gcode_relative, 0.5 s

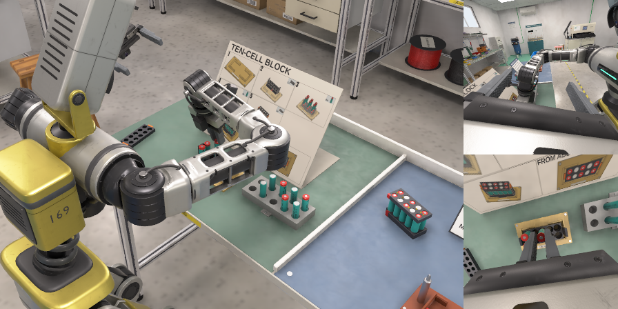R 461 -17 115, 30 -2 -96, -4 -100 1, 17. L 338 126 370, 3 -100 -7, -94 0 -33, 110. Base. Camera -387 -854 996, 58 53 -62, 68 -74 0

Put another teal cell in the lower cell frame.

T1 G91 G1 X0.7 Y0.4 Z-29.2 A0.3 B0.4 C0.0 S31.7
